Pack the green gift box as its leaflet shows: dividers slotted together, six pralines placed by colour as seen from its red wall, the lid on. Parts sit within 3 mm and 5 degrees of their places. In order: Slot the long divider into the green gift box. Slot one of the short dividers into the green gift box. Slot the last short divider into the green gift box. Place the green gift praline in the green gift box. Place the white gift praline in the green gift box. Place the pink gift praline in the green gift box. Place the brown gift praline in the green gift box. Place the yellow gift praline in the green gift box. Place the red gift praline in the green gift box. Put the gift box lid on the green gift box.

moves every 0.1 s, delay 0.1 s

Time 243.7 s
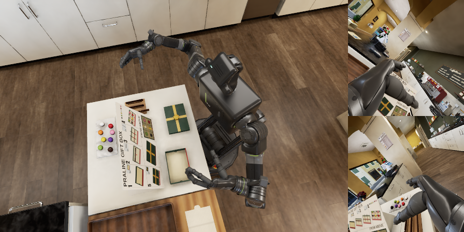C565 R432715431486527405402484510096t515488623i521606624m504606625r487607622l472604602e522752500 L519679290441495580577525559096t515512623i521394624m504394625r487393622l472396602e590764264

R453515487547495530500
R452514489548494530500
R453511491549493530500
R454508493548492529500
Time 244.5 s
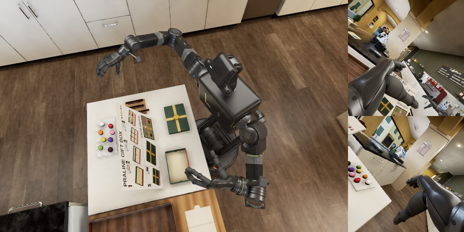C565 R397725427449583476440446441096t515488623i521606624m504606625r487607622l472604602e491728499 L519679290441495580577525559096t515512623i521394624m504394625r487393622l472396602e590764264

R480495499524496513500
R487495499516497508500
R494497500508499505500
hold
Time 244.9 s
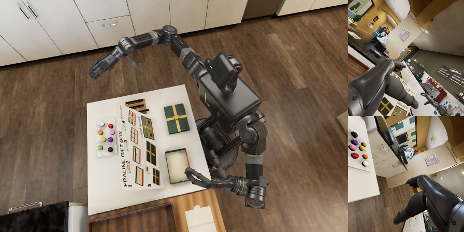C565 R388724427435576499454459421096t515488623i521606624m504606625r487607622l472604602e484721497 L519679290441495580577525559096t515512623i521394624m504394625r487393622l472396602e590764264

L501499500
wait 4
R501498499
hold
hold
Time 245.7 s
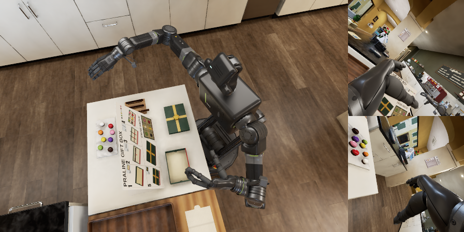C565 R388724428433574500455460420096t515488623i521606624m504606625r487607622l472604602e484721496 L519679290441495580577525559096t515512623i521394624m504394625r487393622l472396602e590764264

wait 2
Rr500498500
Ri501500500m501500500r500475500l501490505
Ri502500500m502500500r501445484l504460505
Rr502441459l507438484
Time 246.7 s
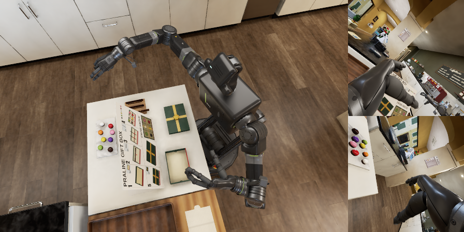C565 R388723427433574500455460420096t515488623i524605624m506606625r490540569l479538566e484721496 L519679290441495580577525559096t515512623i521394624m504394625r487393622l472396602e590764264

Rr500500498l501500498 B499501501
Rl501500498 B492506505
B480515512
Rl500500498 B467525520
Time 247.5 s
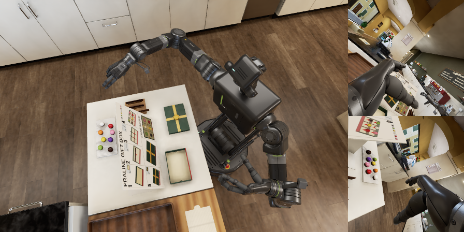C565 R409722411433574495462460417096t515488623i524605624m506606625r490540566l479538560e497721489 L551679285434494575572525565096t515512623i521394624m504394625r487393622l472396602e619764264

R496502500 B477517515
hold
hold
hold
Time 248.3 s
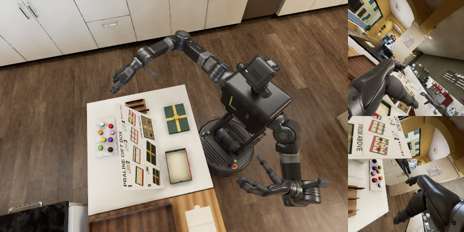C565 R417723404434574493465460415096t515488623i524605624m506606625r490540566l479539560e505721484 L563679284432495573570525567096t515512623i521394624m504394625r487393622l472396602e637764266

hold
R500499501i500498501
R503496510502499497500t500506501i500491501m500494500
R508493521504498493500t500511501i500486501m500488500
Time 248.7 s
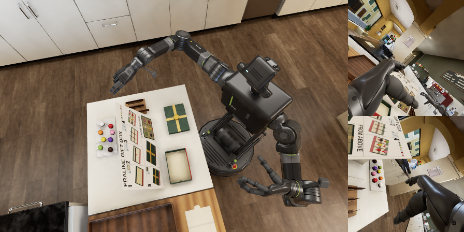C565 R417723405434575493465460415096t515488623i524604625m506606625r490540566l479539560e505721484 L563679283432495573570525567096t515512623i521394624m504394625r487393622l472396602e637764266

R512498534506497489500t500511501i500488500m500488500
R514506542508497488500t500512500i500490499m500488500
R512518543509496489500t500513500i500489500m500488500
R508525539510496490500t500513500i500488500m500488500
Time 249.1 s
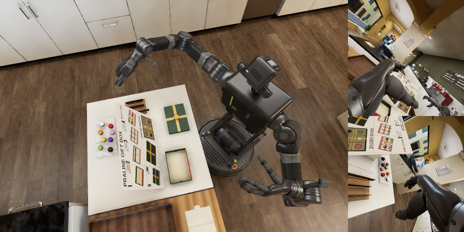C565 R422724418444583497463472411072t515502624i524588625m506591625r490540566l479539560e507724486 L563679284432495573570525567096t515512623i521394624m504394625r487393622l472396602e637764266

R500528524508497493500t500513500i500487500m500488500
R495526510505497497500t500511500i500488500m500488500
R494516501t500510500i500488500m500488500
Rt500509500i500489500m500488500
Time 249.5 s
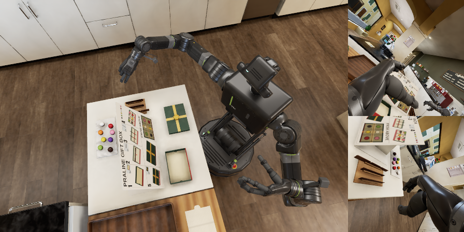C565 R422735427450587502466483407042t515518624i524572625m506576625r490540566l479539560e510727487 L563679284432495573570525567096t515512623i521394624m504394625r487393622l472396602e637764266

Rt500509500i500495500m500489500
R501499499t500509500i500496500m500495500
Rt500504500m500496500
Rt500504500
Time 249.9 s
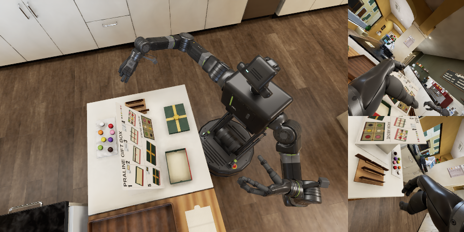C565 R421735427450587502466483407021t515528625i524564625m506564625r490540566l479539560e510727487 L563679284432495573570525567096t515512623i521394624m504394625r487393622l472396602e637764266

Rt501510497i499494498m500494498r500500499l500500499
Rt500503499i500498499m500498499r500501500l501500500
Rt500499500i500501500m501501500r500500501e497506497
Rr500500501e495510495
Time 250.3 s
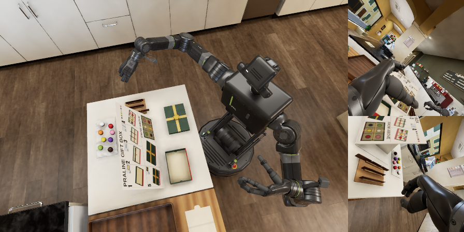C565 R421735427450587502466483407011t516534623i524560624m506560624r490540566l479539559e510727487 L563679284432495573570525567096t515512623i521394624m504394625r487393622l472396602e637764266

Rm500502501e495514494
Re495513494
Re495515493
Re494514492
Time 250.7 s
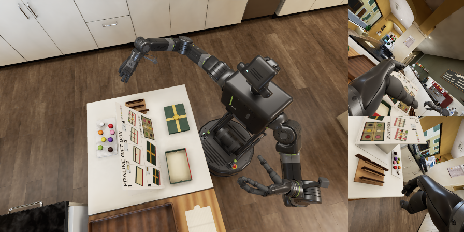C565 R421735427450587502466483407017t515531624i524563625m506563625r490540566l479539560e509732485 L563679284432495573570525567096t515512623i521394624m504394625r487393622l472396602e637764266

Re493514491
Re493515490
Re492518488
Re492518487
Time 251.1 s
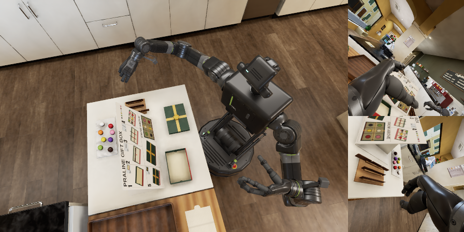C565 R421735427450587502466483407018t515531624i524563625m506563625r490540566l479539560e506738482 L563679284432495573570525567096t515512623i521394624m504394625r487393622l472396602e637764266

Re491518485
hold
Re496506494
hold
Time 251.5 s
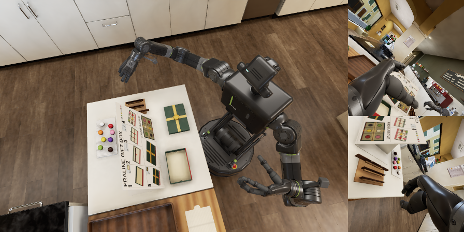C565 R421735427450587502466483407018t515531624i524563625m506563625r490540566l479539560e504744477 L563679284432495573570525567096t515512623i521394624m504394625r487393622l472396602e637764266

hold
hold
R488502501503496500500
R478509500505492500500
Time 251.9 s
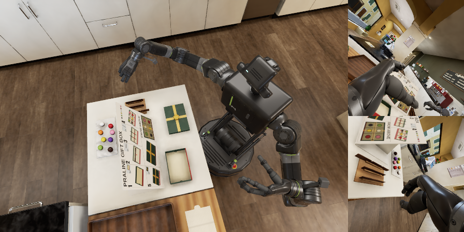C565 R421735427450587502467483407018t515531624i524563625m506563625r490540566l479539560e503744477 L563679284432495573570525567096t515512623i521394624m504394625r487393622l472396602e637764266

R480523492506488500500
R494535479506486499500
R509535465504484494500
R517525457502484490500
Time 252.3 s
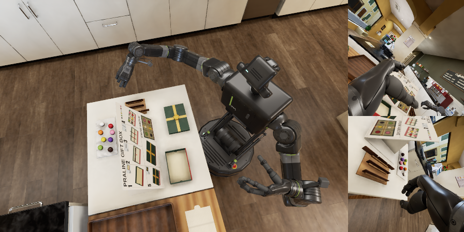C565 R416745422451587501481491402018t515531624i524563625m506563625r490540566l479539560e501740477 L563679284432495573570525567096t515512623i521394624m504394625r487393622l472396602e637764266

R519515457501485485500e483488487
R517511461500487483500
R514509465499488481500
R512509467499489480500
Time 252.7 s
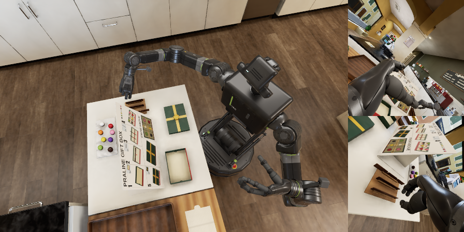C565 R423752407469595495499494400018t515531624i524563625m506563625r490540566l479539560e495736472 L563679283432495573570525567096t515512623i521394624m504394625r487393622l472396602e637764266

R510507470500490480500
R510507472500491480500
R509508473500491480500
R509509474500491481500
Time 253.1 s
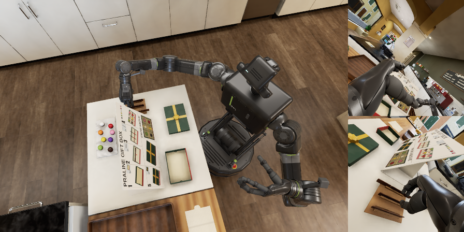C565 R428756395496600492510493401018t515531624i524563625m506563625r490540566l479539560e486740457 L563679283432495573570525567096t515512623i521394624m504394625r487393622l472396602e637764266

R507509478500492483500
R506508485500494487500
R504505492500496492500
hold
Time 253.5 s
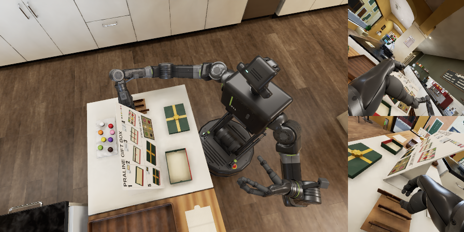C565 R431760388518598493518490402018t515531624i524563625m506563625r490540566l479539560e480741444 L563679283432495573570525567096t515512623i521394624m504394625r487393622l472396602e637764266

R501499500
hold
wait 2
R501507500500501500500
R501514500
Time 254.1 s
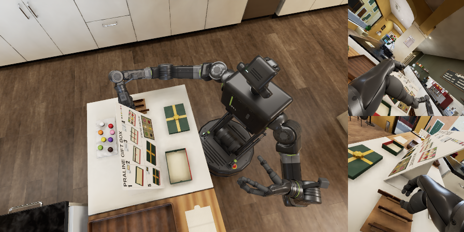C565 R431760387519598494519490402018t515531624i524563625m506563625r490540566l479539560e480741442 L563679283432495573570525567096t515512623i521394624m504394625r487393622l472396602e637764266

R501518501
R501515501
R501509500
R501503500
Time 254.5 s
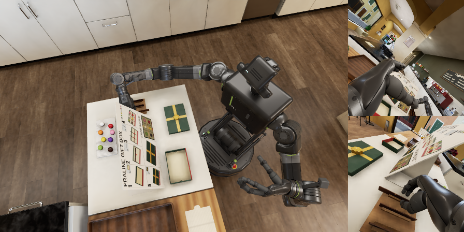C565 R431766388519598494518490402018t515531624i524563625m506563625r490540566l479539560e481743443 L563679283432495573570525567096t515512623i521394624m504394625r487393622l472396602e637764266

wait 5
R501498501
hold
hold
hold
Rt500504500i500496500m500495500
hold
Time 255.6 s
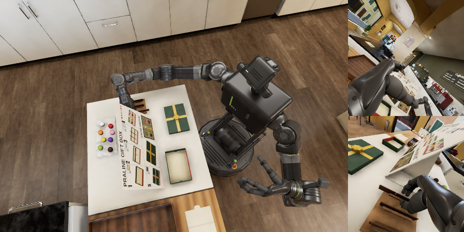C565 R431767388519598494518490402017t515531624i524563625m506563625r490540566l479539560e481744443 L563679283432495573570525567096t515512623i521394624m504394625r487393622l472396602e637764266

Rt500504500i500496500m500495499
Rt500504500i500496500m500494499
Ri500496500m500495500
Rt500503500i500495500
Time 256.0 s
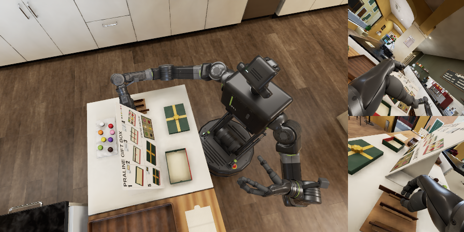C565 R431767388519598494518490402006t515536624i524557625m506556625r490540566l479539560e481744443 L563679283432495573570525567096t515512623i521394624m504394625r487393622l472396602e637764266

Rt500504500i500495500m500496500
Ri500495500
Rt500501500i500498500m500499500
Rt500504498i499499499m500498498r500500499l500500499
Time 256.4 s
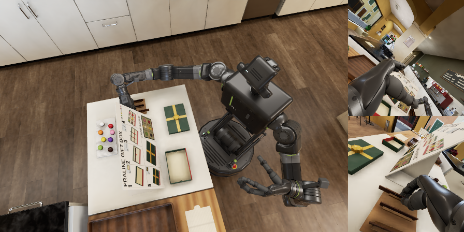C565 R431767388519598493518490402000t515538625i524552626m506553626r490540566l479539560e481744443 L563679283432495573570525567096t515512623i521394624m504394625r487393622l472396602e637764266

Rt500508497i499497498m500496497r500500497l500500497
Rt501510496m500495497
Rt501509497r500500497
Rr500500497l501500498
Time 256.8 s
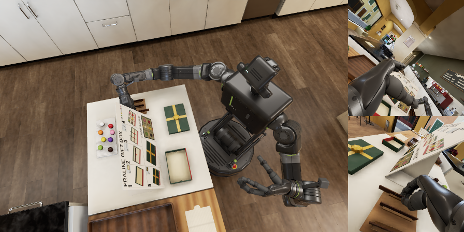C565 R431767388519598494518490402000t515539624i524552625m507552625r490540564l479539557e481744443 L563679283432495573570525567096t515512623i521394624m504394625r487393622l472396602e637764266

R501497500i499496499r500500497l501500498
R501493500r500500497l500500498
R501487500r500500497l500500498
R502483500
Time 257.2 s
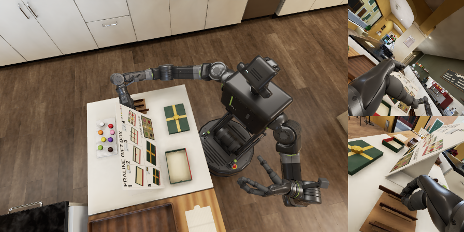C565 R431766388519598494518490402000t516539624i524552625m507552625r490540560l479539555e481743443 L563679283432495573570525567096t515512623i521394624m504394625r487393622l472396602e637764266

R501480500r500501497l500501498
R501479500
R501483501
R501490500r499501499l500501499
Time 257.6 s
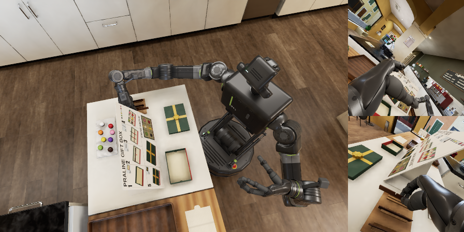C565 R431759388519598493518490402000t516539624i524552625m507552625r491541557l479540552e480741442 L563679283432495573570525567096t515512623i521394624m504394625r487393622l472396602e637764266

hold
hold
Rr500502499l500501499
R501497502500500501500
R501487506500503504500
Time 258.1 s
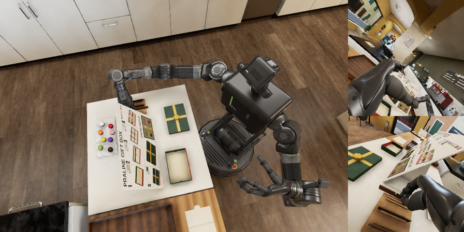C565 R431758387519598494518490402000t516539624i524552625m507552625r490542556l478542551e480740442 L563679283432495573570525567096t515512623i521394624m504394625r487393622l472396602e637764266

R501475512500508507500
R501463519500512511500
R501456523500514513500
R502450525500516513500
